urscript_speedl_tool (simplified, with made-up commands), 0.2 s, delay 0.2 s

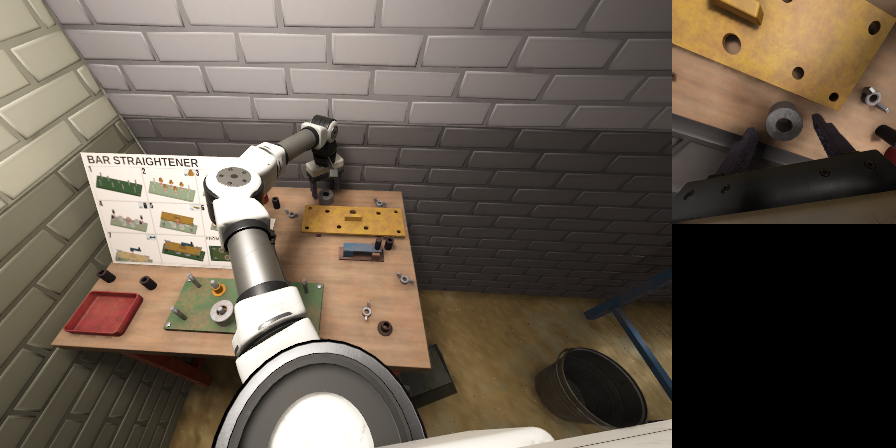R -34 578 646, 0 100 0, -85 0 -53, 76. Base. Camera 629, 0 76 65, 100 0 0

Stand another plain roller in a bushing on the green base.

speedl(in_tool([0.000, 0.000, 0.037, 0.00, 0.00, 0.00]), a=5)
rq_move(78)
set_base([0.000, 0.000, 0.00])
